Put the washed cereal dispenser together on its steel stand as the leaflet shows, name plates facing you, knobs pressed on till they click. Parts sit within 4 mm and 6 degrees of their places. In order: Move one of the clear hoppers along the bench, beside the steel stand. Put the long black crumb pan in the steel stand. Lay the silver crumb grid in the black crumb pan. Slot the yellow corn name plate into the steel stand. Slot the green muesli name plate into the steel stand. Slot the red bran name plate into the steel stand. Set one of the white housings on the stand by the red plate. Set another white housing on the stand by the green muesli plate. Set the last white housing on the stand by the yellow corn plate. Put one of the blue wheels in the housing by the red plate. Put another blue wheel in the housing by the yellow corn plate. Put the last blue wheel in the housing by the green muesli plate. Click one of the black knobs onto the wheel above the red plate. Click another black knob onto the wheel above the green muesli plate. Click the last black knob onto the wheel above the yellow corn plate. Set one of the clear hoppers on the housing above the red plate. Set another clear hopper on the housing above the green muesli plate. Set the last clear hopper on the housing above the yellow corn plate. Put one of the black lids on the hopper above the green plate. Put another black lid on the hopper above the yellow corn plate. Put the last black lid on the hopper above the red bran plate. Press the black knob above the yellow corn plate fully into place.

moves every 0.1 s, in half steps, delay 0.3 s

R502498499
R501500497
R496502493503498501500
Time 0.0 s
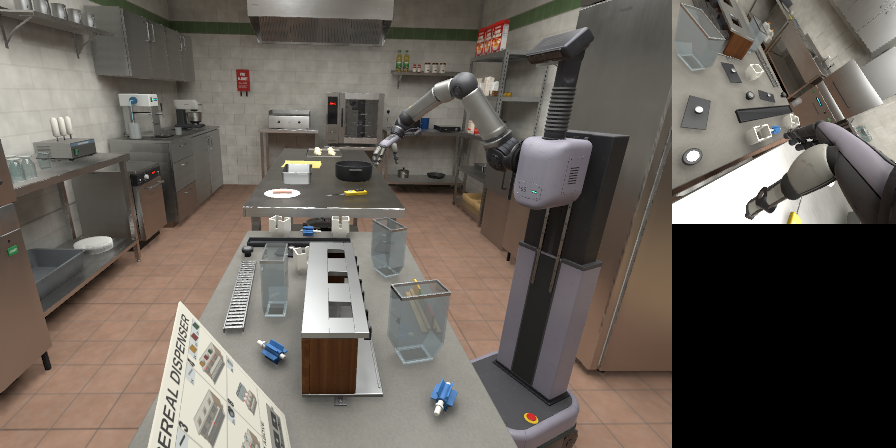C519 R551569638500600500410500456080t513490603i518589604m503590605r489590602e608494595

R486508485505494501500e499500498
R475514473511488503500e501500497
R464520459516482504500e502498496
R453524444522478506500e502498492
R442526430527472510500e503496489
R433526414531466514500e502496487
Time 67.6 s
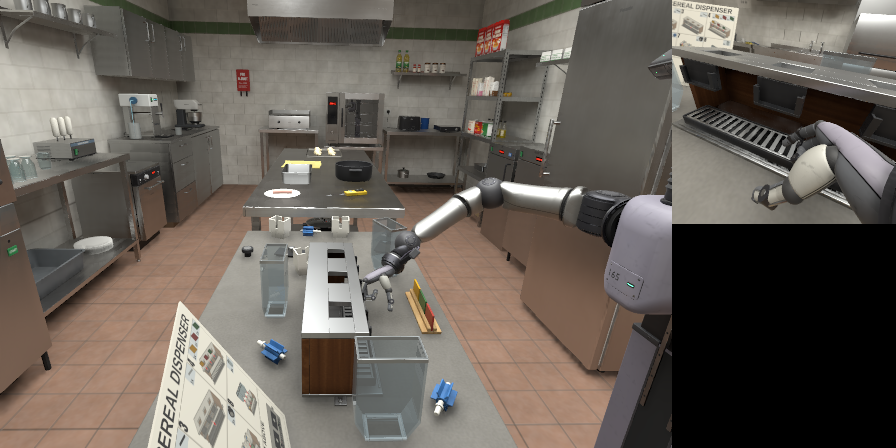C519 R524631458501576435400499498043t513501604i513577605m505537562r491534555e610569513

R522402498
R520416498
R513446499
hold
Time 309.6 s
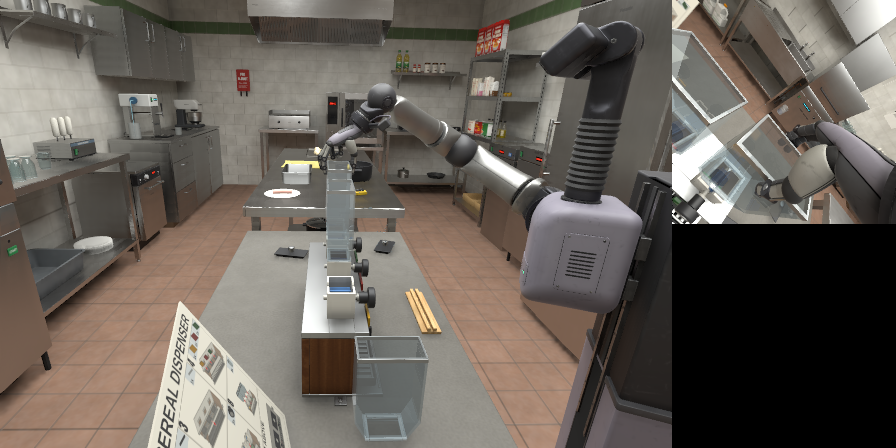C519 R500549485496600503400496494052t513507605i520571605m505571605r492537546e585539514

R514504485
R512500488
R503500494499500498500
R496502500497500495500e490508494
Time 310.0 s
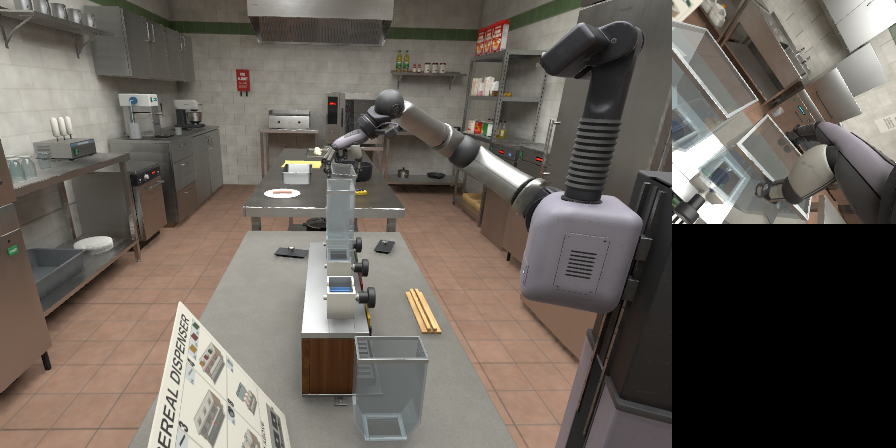C519 R502551484492600506400492494052t512507605i520571605m506571605r492537546e588540517

R487504505495500491500
R483506510494500490500
R481506511494500490500
R484506509495500491500
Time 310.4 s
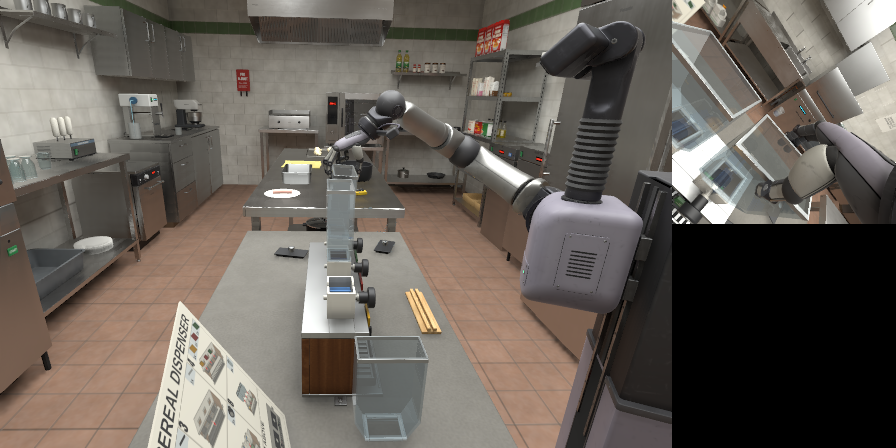C519 R502551483493600505400493494052t512507605i520571605m506571605r492537546e588540517

hold
R496500500
R499498498
hold
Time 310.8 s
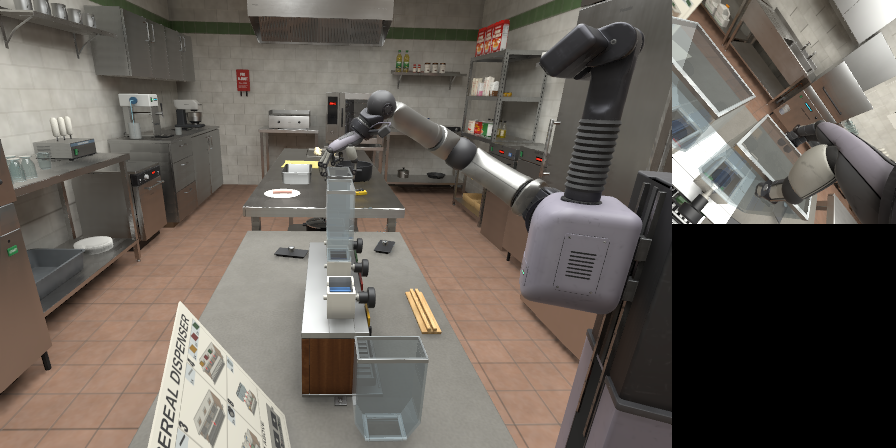C519 R499553485498600501400499494052t512507605i520571605m506571605r492537546e585541515

hold
Rt502528495i499485498m500486497
Rt501510500i499495500m500495500
Rt500499500i500501500m500501500
Rt500498500i500502500m500502500
Rt500498500i500503500m500503500
Rt500497500i500504500m500504500
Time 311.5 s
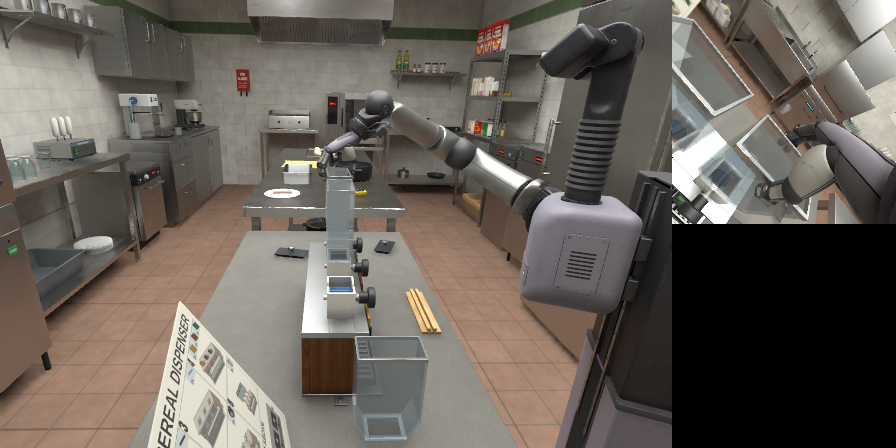C519 R499553486499600501400499494053t512505605i520571605m506571605r492537546e585541514

Rt500490499i500510500m500511500r500499504
Rt500493500i500508500m500508500r500497505
Rt500496500i500504500r500498506
Rr500499505
Rt500501500r500500504
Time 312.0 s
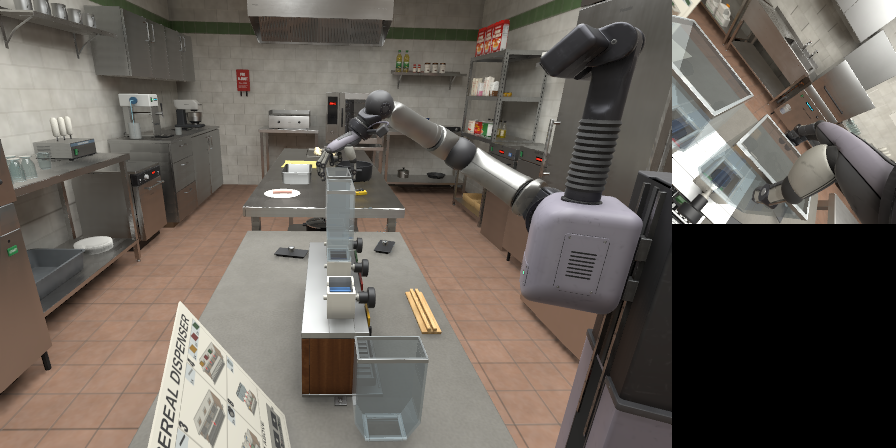C519 R499553486499600501400499494065t512500604i520578606m506578605r492536547e585541514

hold
hold
R503478494
R504456484500496500500
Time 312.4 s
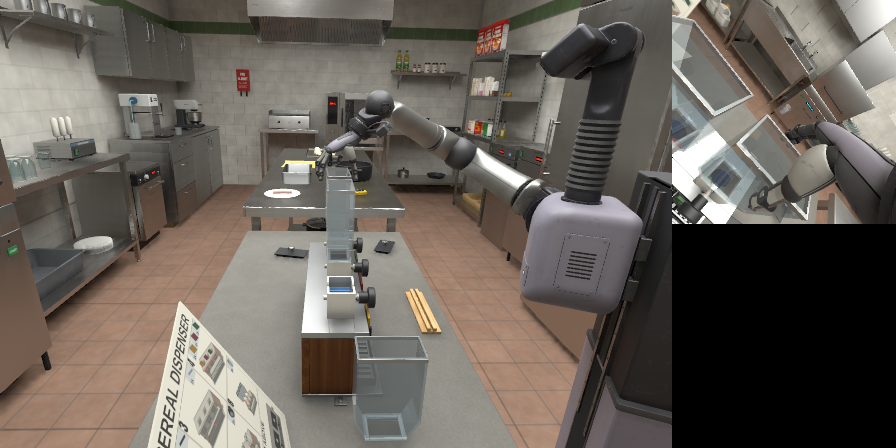C519 R499553486499600501400499494074t512496604i520582606m506582605r492534554e585541514

R515436451500484500500
R528432414500468500500e483472468
R540438374500456500500e481476465
R549448350500446500500e477478460
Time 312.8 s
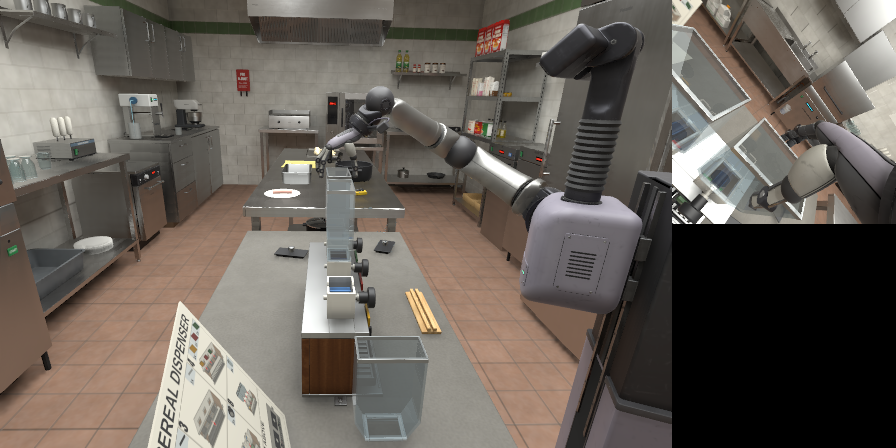C519 R499551485499600501400499494073t512496604i520582606m506582605r492534555e584540513

R552462337500442500500e476480456
R555472330500440500500e472482452
R556480328499440498500e467486445
R558488327499440498500e464490440
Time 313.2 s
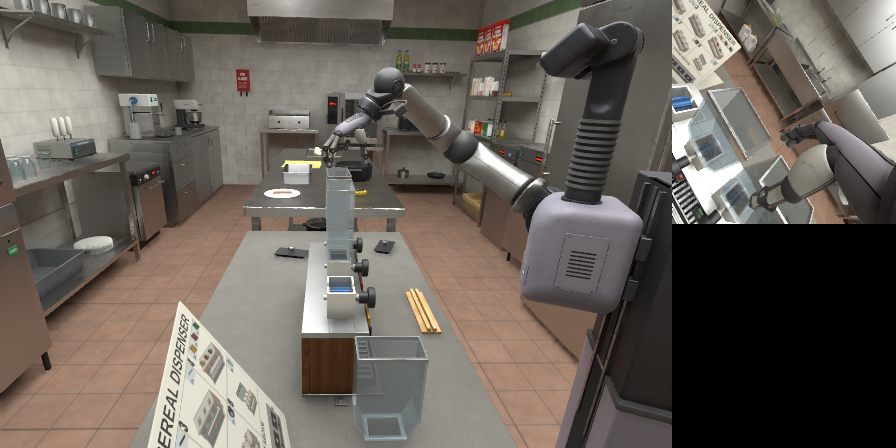C519 R505540466499600501404499471073t512496604i520582606m506582605r492534555e582535508

R558502327499440498500e462496436
R557518329500440500500e460504433
R555544337500440500500e459520438
R551570347499440498500e457534442
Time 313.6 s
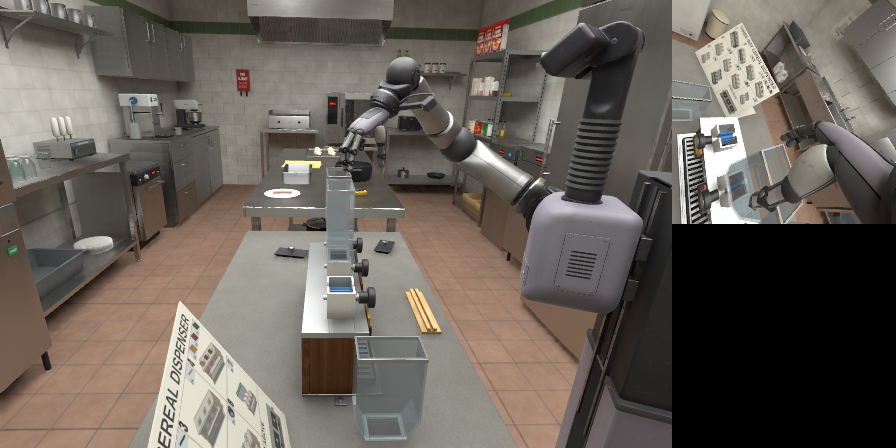C519 R514537440499600501419500441073t512496604i520582606m506582605r492534555e577533500

R544598362499440498500e454550450
R541618376499440498500e454566457
R535634391499440498500e455578459
R535644398497440499500e458586460
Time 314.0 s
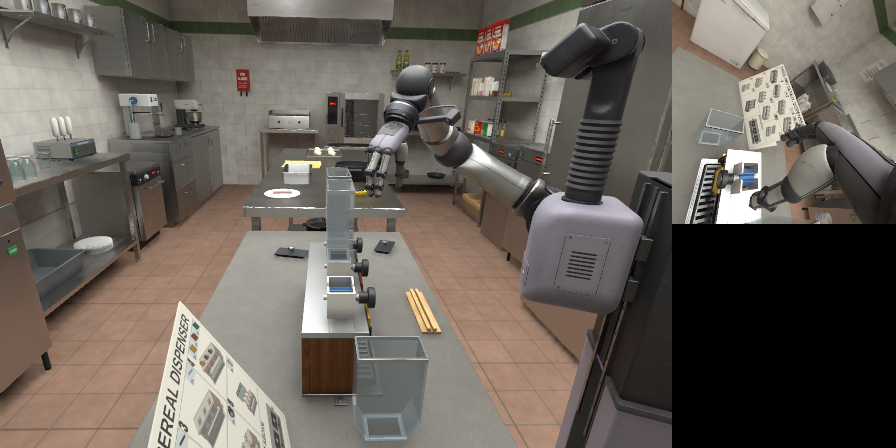C519 R522544414499600501442500418073t512496604i520582606m506583605r492534555e571535490

R533644406497442499500e462584451
R532636412498446501500e469582451
R526614426500454500500e476570447
R522588443500464500500
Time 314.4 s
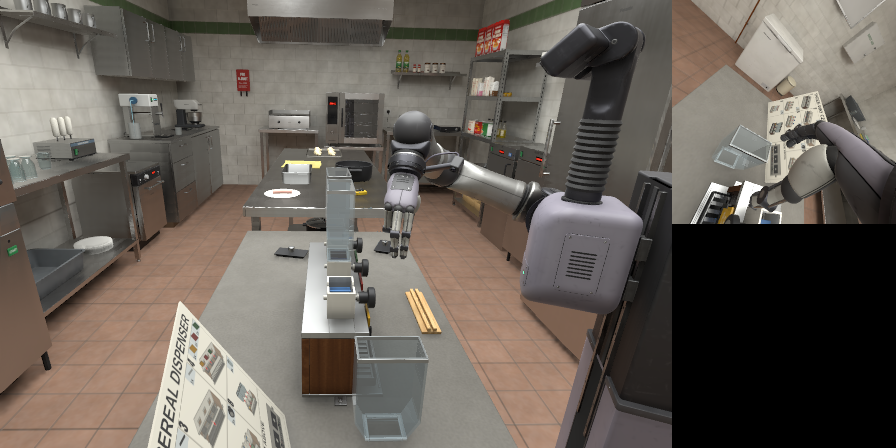C519 R527562399500600501468501405073t512496604i520582606m506583605r492534555e564545483

R514556464500478500500
hold
hold
hold
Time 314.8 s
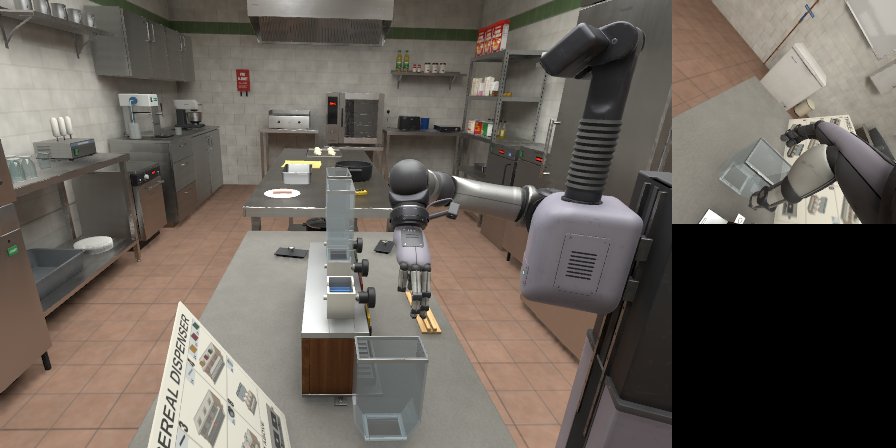C519 R531583386500600500496500400073t512496604i520582606m506583605r492534555e559557475

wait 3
R501500502
R499500503
hold
hold
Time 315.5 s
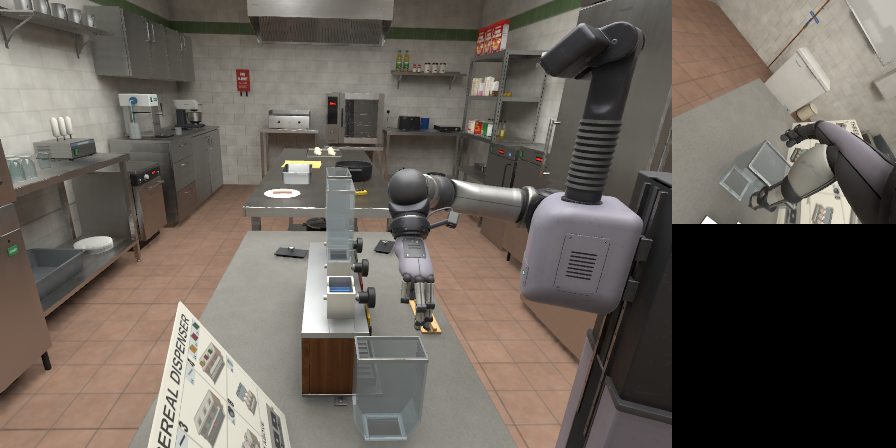C519 R532585384500600500499500400073t512496604i520582606m506583605r492534555e559559473

hold
hold
B504502502
B513508508
B524515514
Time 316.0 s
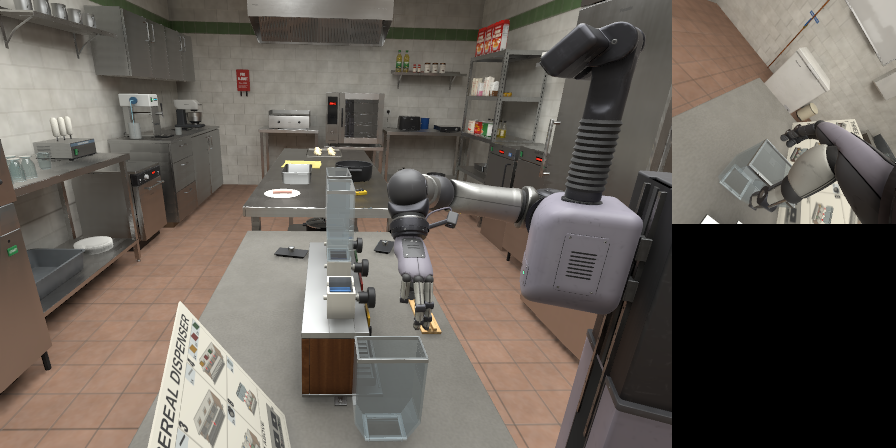C519 R532585385500600500499500400073t512496604i520582606m506583605r492534555e559559473

B529518516
B523515512
hold
hold
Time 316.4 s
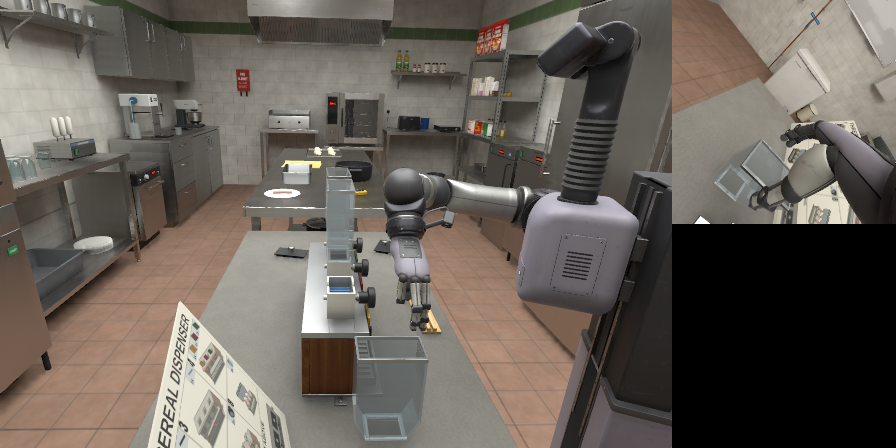C519 R528585382500600500501500400073t512496604i520582606m506583605r492534555e552559471

hold
hold
hold
hold
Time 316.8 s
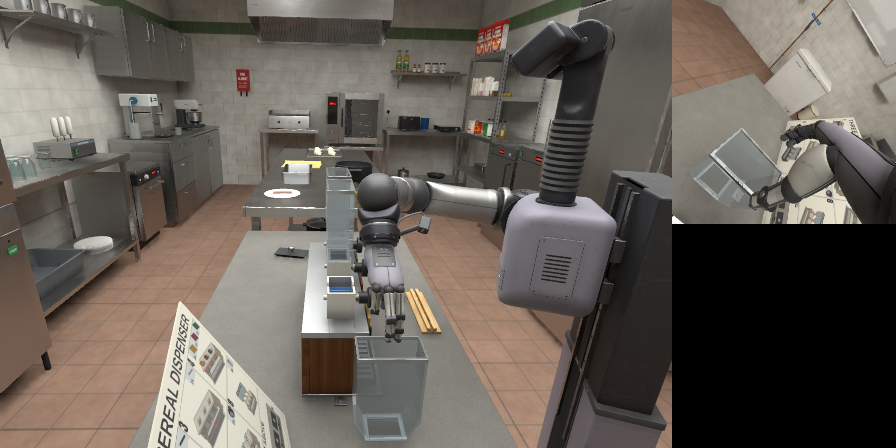C519 R520586378500600500503500400073t512496604i520582606m506583605r492534555e544559468

hold
hold
R502512496t500499500i500502500m499501500
R500524493
